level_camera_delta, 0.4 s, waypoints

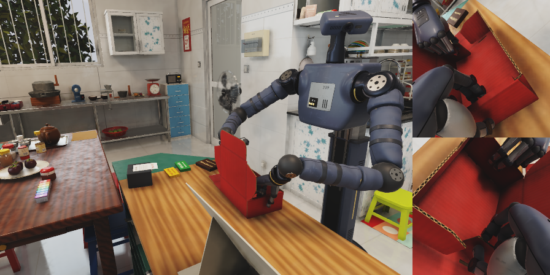R 96 523 1014, -16 98 -7, 32 -1 -95, 0, tips 22 38 106, 19 52 109, 6 46 61, -10 43 56, -22 42 50. L 206 508 833, -9 100 4, 38 7 -92, 21, tips 15 -30 124, 24 -66 125, 6 -66 125, -10 -40 66, -21 -39 59. Base. Camera 1299, -1 29 96, 100 3 0

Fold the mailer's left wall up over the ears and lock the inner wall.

R500508500501500499500t501522484i505480484m500499501r500499500l500500501 L499508500500500500483t501486496i499508498m500507498r500500496l501500497 B500500500
